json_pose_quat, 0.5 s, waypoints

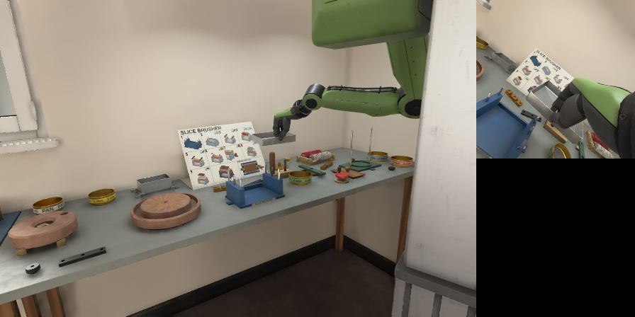R 459 -325 250, 30 -10 -95, 93 -21 32, 0, tips 16 42 124, 21 54 125, 4 51 124, -12 49 121. Base. Camera -135 545 438, 67 -70 -25, -73 -68 -5
{"arm": {"position": [0.459, -0.325, 0.250], "rotation": [0.136, 0.772, 0.614, 0.087], "gripper": 0.000, "thumb": [0.016, 0.042, 0.124], "index": [0.021, 0.054, 0.125], "middle": [0.004, 0.051, 0.124], "ring": [-0.012, 0.049, 0.121]}, "base": [0.000, 0.000, 0.000]}

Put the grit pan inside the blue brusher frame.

{"arm": {"position": [0.486, -0.244, 0.137], "rotation": [0.125, 0.728, 0.667, 0.097], "thumb": [0.012, 0.077, 0.103], "index": [0.019, 0.026, 0.109], "middle": [0.006, 0.033, 0.112], "ring": [-0.012, 0.047, 0.120]}}
